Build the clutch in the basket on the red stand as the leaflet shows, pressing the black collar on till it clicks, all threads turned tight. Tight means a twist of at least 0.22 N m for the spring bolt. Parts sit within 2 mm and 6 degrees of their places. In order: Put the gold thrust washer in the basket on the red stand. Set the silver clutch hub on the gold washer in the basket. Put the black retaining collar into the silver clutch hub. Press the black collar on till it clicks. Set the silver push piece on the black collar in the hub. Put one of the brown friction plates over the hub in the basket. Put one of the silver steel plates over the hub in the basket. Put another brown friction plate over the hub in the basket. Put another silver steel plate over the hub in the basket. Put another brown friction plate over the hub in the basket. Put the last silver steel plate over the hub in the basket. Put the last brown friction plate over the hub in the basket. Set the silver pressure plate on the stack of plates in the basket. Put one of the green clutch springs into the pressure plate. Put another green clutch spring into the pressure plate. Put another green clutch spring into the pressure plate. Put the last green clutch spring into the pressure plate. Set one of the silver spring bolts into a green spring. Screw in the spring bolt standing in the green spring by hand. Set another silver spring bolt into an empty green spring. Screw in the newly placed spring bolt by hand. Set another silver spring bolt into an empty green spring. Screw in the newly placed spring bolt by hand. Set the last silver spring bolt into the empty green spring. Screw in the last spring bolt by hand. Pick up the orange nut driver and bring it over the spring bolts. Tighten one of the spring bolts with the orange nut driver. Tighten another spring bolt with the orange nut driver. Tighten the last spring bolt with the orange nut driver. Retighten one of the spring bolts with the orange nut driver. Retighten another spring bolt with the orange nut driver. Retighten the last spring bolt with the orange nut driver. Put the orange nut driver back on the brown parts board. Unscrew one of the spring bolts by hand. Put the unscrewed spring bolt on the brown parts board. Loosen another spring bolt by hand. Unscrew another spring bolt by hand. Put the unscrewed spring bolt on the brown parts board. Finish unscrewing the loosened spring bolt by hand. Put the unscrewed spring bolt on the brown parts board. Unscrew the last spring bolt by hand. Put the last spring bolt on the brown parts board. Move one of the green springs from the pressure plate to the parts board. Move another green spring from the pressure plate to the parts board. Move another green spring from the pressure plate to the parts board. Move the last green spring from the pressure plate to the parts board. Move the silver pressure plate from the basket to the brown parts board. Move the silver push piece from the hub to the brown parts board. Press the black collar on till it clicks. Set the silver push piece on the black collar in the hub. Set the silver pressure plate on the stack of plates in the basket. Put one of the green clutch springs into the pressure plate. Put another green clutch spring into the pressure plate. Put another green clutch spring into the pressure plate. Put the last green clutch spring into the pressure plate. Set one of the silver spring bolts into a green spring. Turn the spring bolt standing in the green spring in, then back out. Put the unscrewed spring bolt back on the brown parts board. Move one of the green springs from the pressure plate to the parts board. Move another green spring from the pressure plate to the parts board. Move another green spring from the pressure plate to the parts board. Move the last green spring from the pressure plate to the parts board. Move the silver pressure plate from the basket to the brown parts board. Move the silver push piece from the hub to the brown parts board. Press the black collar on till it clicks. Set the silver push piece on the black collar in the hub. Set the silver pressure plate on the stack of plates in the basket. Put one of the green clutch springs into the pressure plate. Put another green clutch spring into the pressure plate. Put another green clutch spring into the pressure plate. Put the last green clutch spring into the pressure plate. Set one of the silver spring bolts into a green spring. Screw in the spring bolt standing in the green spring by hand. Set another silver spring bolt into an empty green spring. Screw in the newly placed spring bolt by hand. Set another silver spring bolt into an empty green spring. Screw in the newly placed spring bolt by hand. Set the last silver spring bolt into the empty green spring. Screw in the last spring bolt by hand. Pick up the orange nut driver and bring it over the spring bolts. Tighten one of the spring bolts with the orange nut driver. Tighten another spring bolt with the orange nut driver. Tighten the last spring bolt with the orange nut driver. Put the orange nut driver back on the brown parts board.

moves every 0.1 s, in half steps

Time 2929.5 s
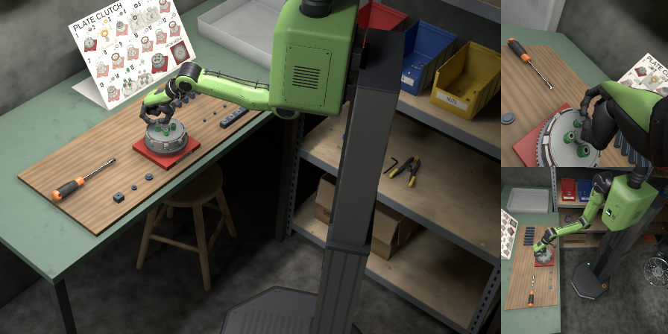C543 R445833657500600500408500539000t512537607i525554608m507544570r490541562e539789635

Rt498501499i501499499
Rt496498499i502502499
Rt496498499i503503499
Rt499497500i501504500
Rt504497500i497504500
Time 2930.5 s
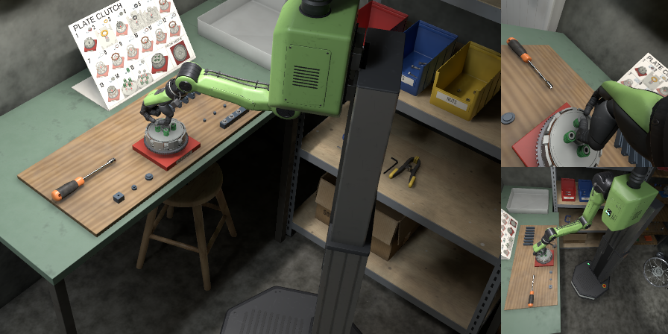C543 R445833657500600500408500539001t519534606i519557607m507544570r490541562e540789635

Rt500508498i501491498
Rt499507498i501493498
Rt498507497i501493497
hold
Rt498508496i502492496
Rt498508496
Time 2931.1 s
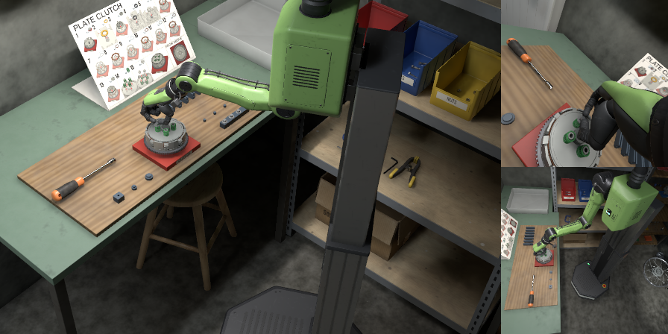C543 R445833657500600500408500539000t517535607i520556608m507544570r490541562e539789635

Rt497509496i502492496
hold
Rt499509497i500491496
hold
Rt497500500i503500500
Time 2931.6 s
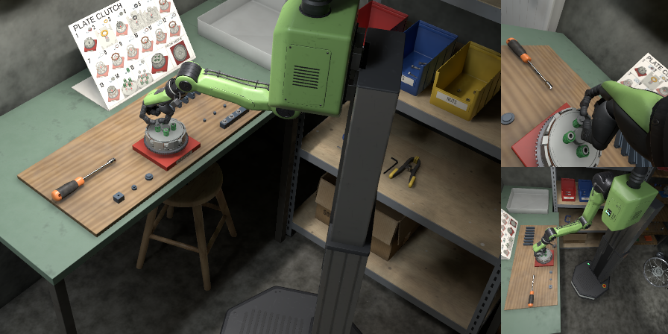C543 R445833657500600500408500539000t512537607i525553609m507544570r490541562e539789635

Rt496498499i503503499
hold
Rt501497500i499504500
Rt506497500i494504500
Rt509497500i491503500
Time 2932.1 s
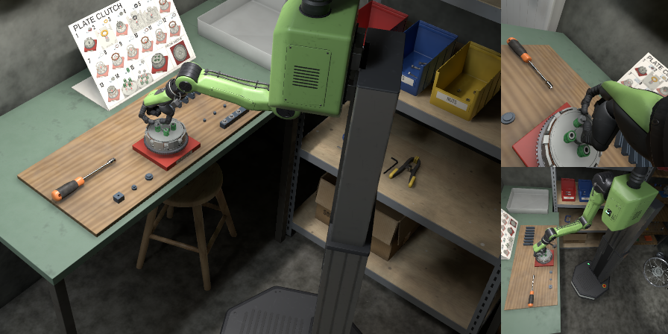C543 R445833657500600500408500539003t512534606i523559608m507544570r490541562e540789635

Rt508499500
Rt505502499i497497499
Rt502505498i501493498
Rt500508498i501490498
Rt499507498i501492498
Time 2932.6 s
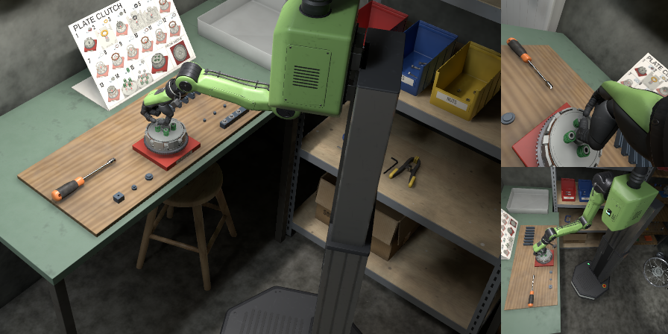C543 R445833657500600500408500539001t518534606i519556608m507544570r490541562e540789635

hold
Rt498508497i502493496
hold
Rt497508496i502492496
Rt498508496i502492496
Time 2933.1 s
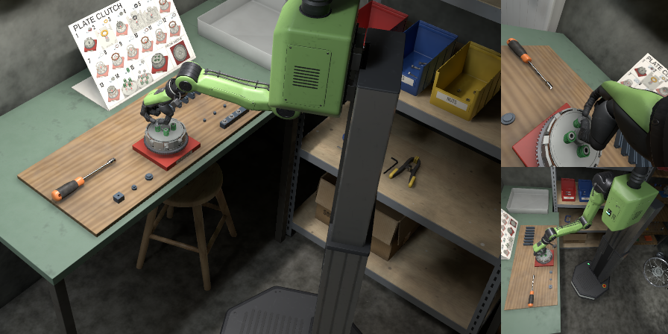C543 R445833657500600500408500539000t515535607i521555608m507544570r490541562e539789635

Rt498509496
Rt499509497i500492496
hold
Rt497501500i502499500
Rt495499499i504501499
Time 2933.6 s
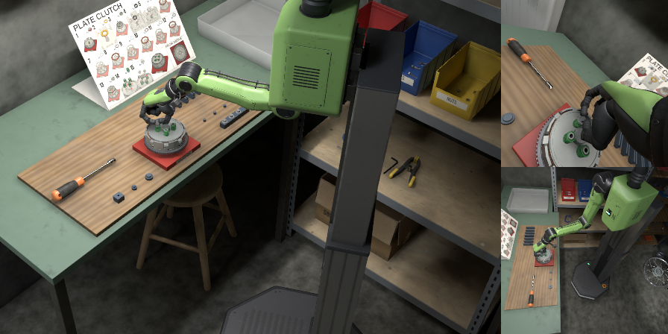C543 R445833657500600500408500539000t511537607i525554608m507544570r490541562e539789635

Ri504502499
Rt500497500i501504500
Rt505497500i496505500
Rt509497500i492504500
Rt509498500i492503500
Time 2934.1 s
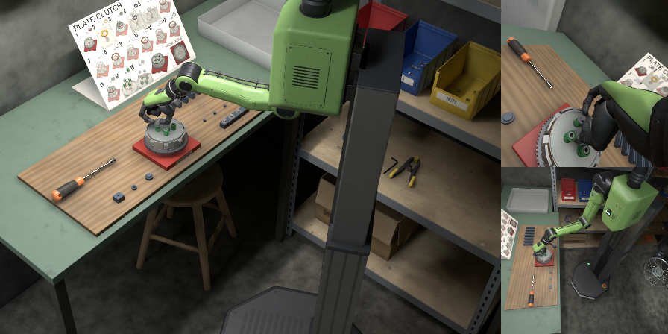C543 R445833657500600500408500539004t515533606i521560608m507544570r490541562e540789635

Rt505500500i495499500
Rt502504499i499494499
Rt500508498i501490498
Rt499508497i502491497
hold
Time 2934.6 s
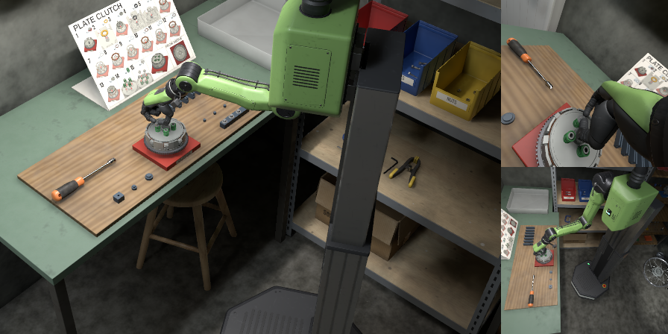C543 R445833657500600500408500539000t518535607i519556608m507544570r490541562e540789635

Rt498507497
Ri501492496
Ri501492496
Rt498508496i502492496
hold
Rt498509496i501492496
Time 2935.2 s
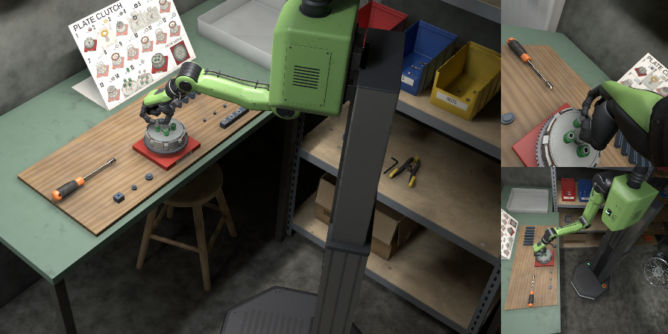C543 R445833657500600500408500539000t514536607i523555608m507544570r490541562e539789635

Rt499509497i499492496
Rt497502500i502498500
Rt495499500i503500500
Rt495498499i503502499
Rt498497499i502503499
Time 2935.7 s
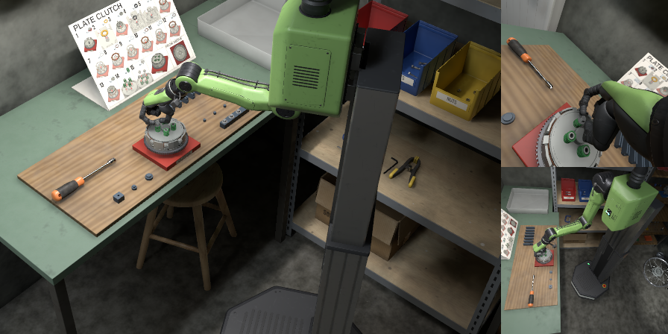C543 R445833657500600500408500539000t508536606i527555608m507544570r490541562e539789635

Rt503497500i498504500
Rt508497500i494504500
Rt510498500i492503500
Ri494501500
Rt503503499i497496499
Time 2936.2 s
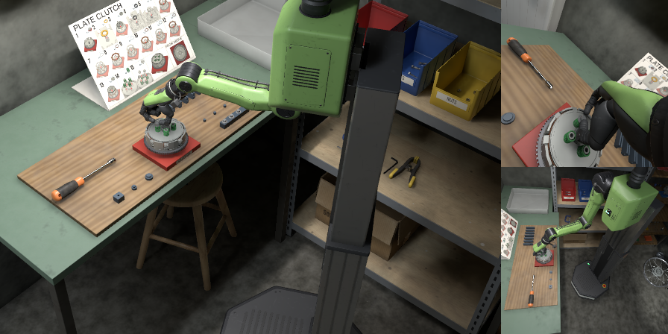C543 R445833657500600500408500539004t518532606i519559608m507544570r490541562e540789635

Rt501506498i500492498
Rt500509498i501490498
Rt499507498i501493498
hold
Rt498507497i502493496
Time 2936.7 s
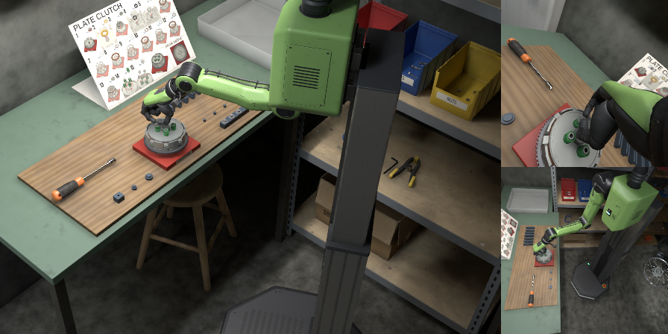C543 R445833657500600500408500539000t518535607i519556608m507544570r490541562e539789635

Rt498508496
Rt497508496
Ri502492496
Rt498509496
hold
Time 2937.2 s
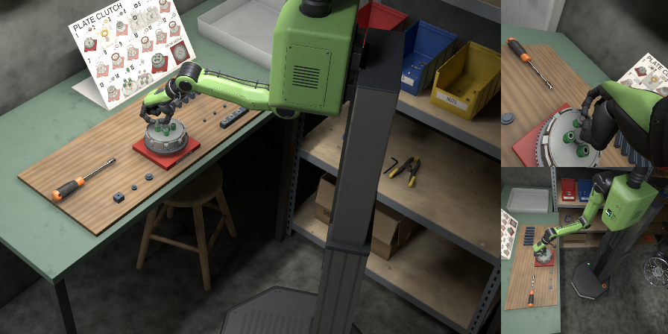C543 R445833657500600500408500539000t513536607i523555608m507544570r490541562e539789635

Ri499492496
Rt497500500i503499500
Rt495498500i504502500
hold
Rt501497500i500504500
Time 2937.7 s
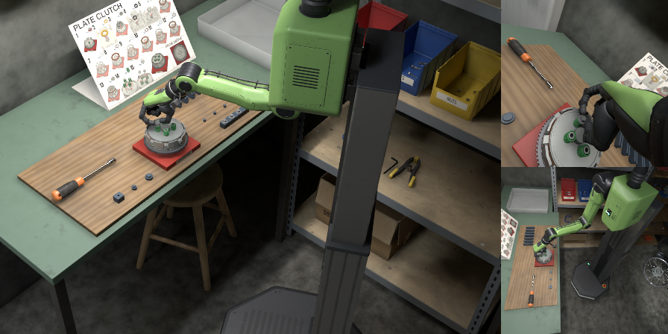C543 R445833657500600500408500539000t508535607i527556608m507544570r490541562e540789635

Rt506497499i495504499
Rt510497499i492504499
Rt508499500i493502500
Rt505501500i496498500
Rt501505499i499493499
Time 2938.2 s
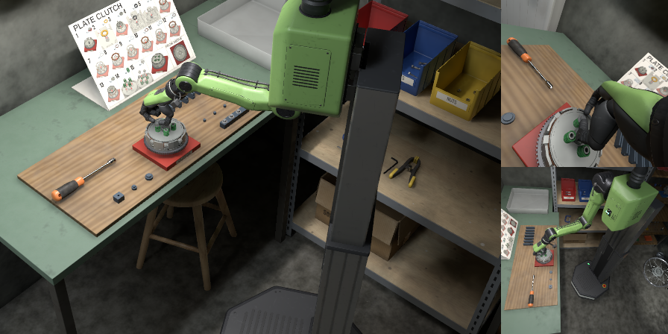C543 R445833657500600500408500539003t519533606i519559608m507544570r490541562e540789635

Rt500508498i501490498
Rt498507498i501492497
Ri501493497
Ri502493496
Rt499507496
Rt498508496i502492496
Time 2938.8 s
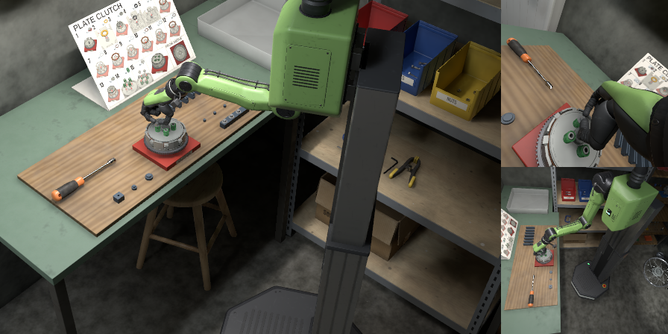C543 R445833657500600500408500539000t517535607i520556608m507544570r490541562e539789635

Ri502492496
Rt498509497
Rt499509497i501492496
Ri499492496
Rt497501500i501498500
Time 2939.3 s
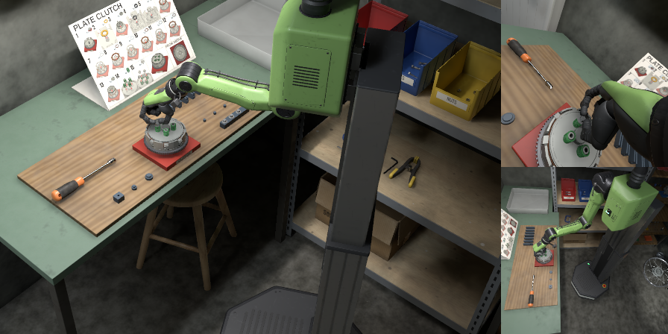C543 R445833657500600500408500539000t512537607i525554608m507544570r490541562e539789635

Rt496498500i502501500
Rt496498500i503503500
Rt499497500i501504500
Rt504497499i497505500
Rt508497499i493504500
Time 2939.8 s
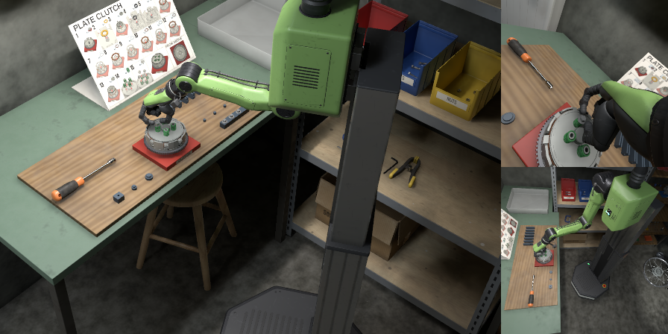C543 R445833657500600500408500539001t510534606i526557608m507544570r490541562e540789635

Rt509498500i492503500
Rt506500500i494499500
Rt503503499i498495498
Rt501507498i501491497
Rt501508498i502491497
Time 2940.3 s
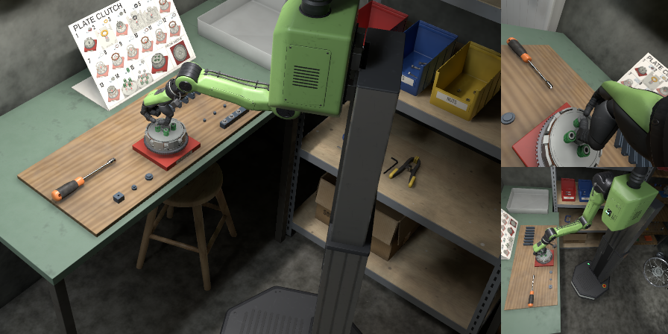C543 R445833657500600500408500539001t518534606i519556607m507544570r490541562e540789635

Rt499507498
Rt498507497i501493497
hold
Rt498508496i502492496
Rt498508496
hold
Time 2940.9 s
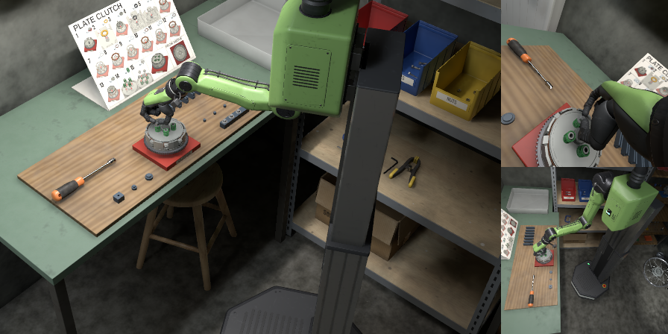C543 R445833657500600500408500539000t516535607i522556608m507544570r490541562e539789635

Rt498509497i500491496
hold
Rt500509497
Rt497500499i503500499
Rt496498499i504502499
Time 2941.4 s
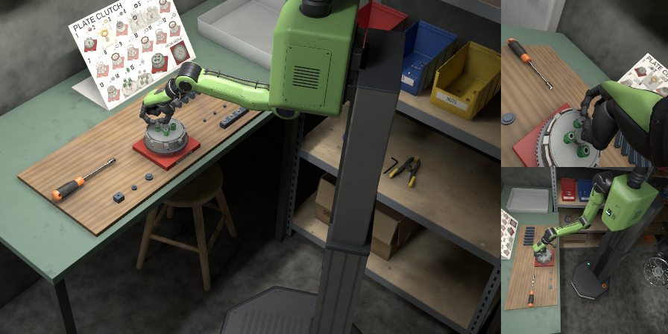C543 R445833657500600500408500539000t511537607i524554608m507544570r490541562e539789635

Ri503503499
Rt501497500i499504500
Rt506497500i494504500
Rt510497500i492504500
Rt508499500i493501500
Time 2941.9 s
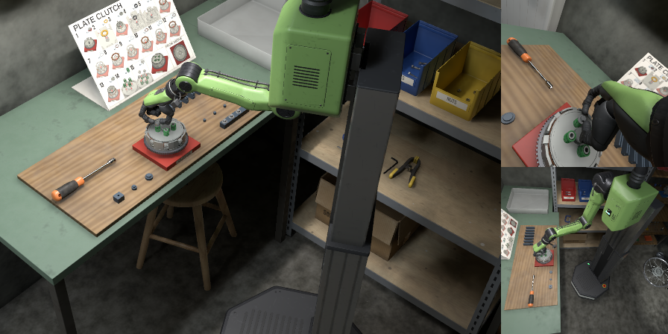C543 R445833657500600500408500539004t514533606i522559608m507544570r490541562e540789635

Rt504502499i497497499
Rt501506499i500492499
Rt501508498i502490498
Rt499507498i501492498
hold
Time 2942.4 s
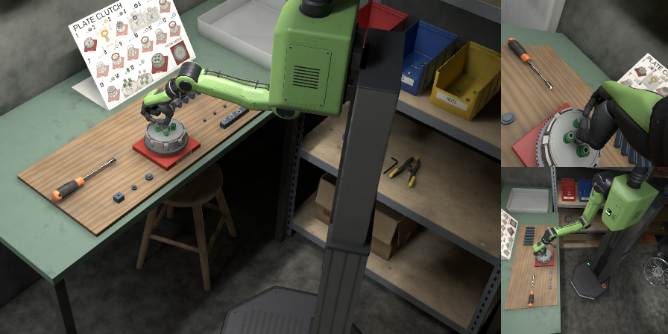C543 R445833657500600500408500539000t518535607i519555608m507544570r490541562e539789635

Rt498507497i501493496
Ri502493496
Rt498508497
Rt498508496i502492496
Ri502492496
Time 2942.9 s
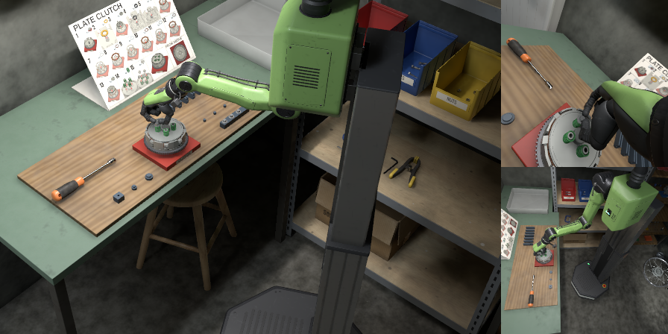C543 R445833657500600500408500539000t514536607i521555608m507544570r490541562e539789635

Rt499508496
hold
Rt497500500i502499500
Rt496499500i503502500
Rt496498500i503503500
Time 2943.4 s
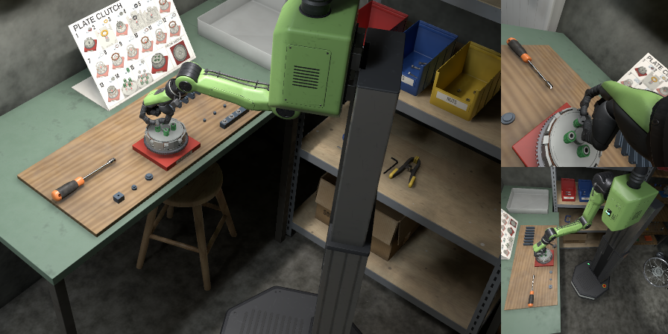C543 R445833657500600500408500539000t510536606i526555608m507544570r490541562e539789635

Rt500497500i500504500
Rt505497499i496504499
Rt508497500i493503500
Rt508498500i494502500
Rt505501500i496498500
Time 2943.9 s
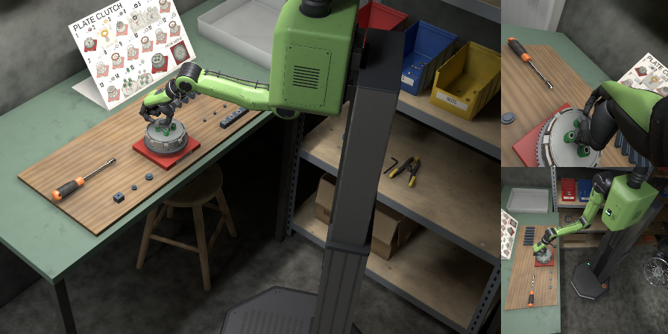C543 R445833657500600500408500539005t518532606i519560608m507544570r490541562e540789635

Rt502505498i499494498
Rt500508497i501491497
Rt499507498i502491497
hold
Ri501493497
Rt499507497
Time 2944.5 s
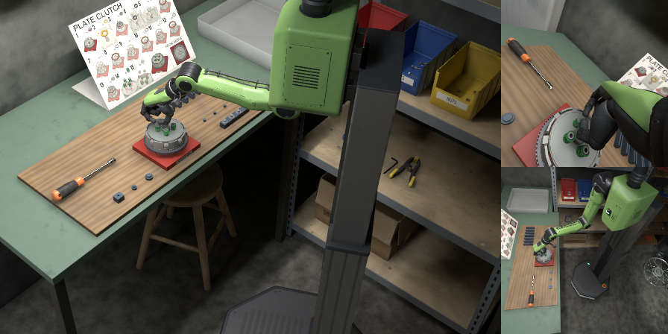C543 R445833657500600500408500539000t518535607i519555608m507544570r490541562e539789635

hold
Rt499507497
Ri502493496
hold
Rt499507496
Rt500507497
Rt500503498i500497498
